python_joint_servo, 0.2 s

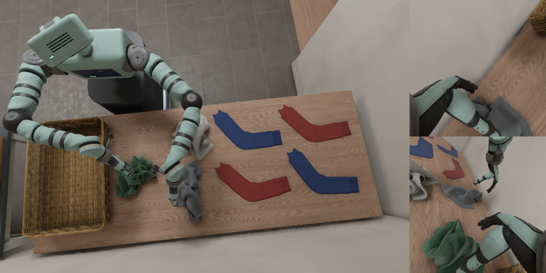R joints 118 30 -87 82 100 -61 60, 564 119 161, 0 0 -100, 75 67 0, 81, tips 13 -10 103, 18 89 104, 3 90 105. L joints 87 69 -58 71 98 -75 42, 695 347 161, 0 0 -100, -100 6 0, 81, tips 13 10 103, 18 -89 104, 3 -90 105. Torso joints 160. Base. Camera 653 497 1186, -20 0 -98, 4 100 -1
right.servo_j([2.067, 0.517, -1.518, 1.430, 1.750, -1.068, 1.042])
right.gripper.move(0.081)
right.move_thumb(0.013, -0.010, 0.103)
right.move_index(0.018, 0.089, 0.104)
right.move_middle(0.003, 0.090, 0.105)
left.servo_j([1.525, 1.199, -1.019, 1.243, 1.718, -1.308, 0.732])
left.gripper.move(0.081)
left.move_thumb(0.013, 0.010, 0.103)
left.move_index(0.018, -0.089, 0.104)
left.move_middle(0.003, -0.090, 0.105)
torso.move(0.160)
base.move(0.000, 0.000, 0.000)

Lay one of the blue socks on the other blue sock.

right.servo_j([2.069, 0.509, -1.519, 1.422, 1.751, -1.070, 1.042])
left.servo_j([1.521, 1.201, -1.017, 1.240, 1.720, -1.304, 0.724])
base.move(0.000, 0.008, 0.000)
